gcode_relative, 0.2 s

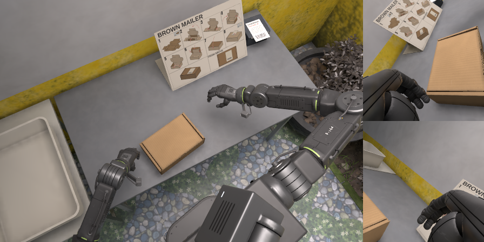R 452 -307 962, 22 35 -91, 89 31 34, 28, tips 13 19 104, 18 60 105, 4 60 105, -11 60 102, -23 62 92. L 453 84 952, -6 -1 -100, -63 77 3, 28, tips 13 -19 104, 17 -60 106, 3 -60 105, -11 -61 102, -23 -62 92. Base. Camera 145 101 2050, 28 -22 -93, -62 -78 0

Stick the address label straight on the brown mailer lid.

T1 G91 G1 X0.4 Y2.6 Z0.6 A-0.2 B0.0 C0.0 S28.6
T2 G91 G1 X0.3 Y2.5 Z-0.4 A-0.2 B0.0 C0.0 S28.3
M100 (base) -2.2 -16.1 0.6
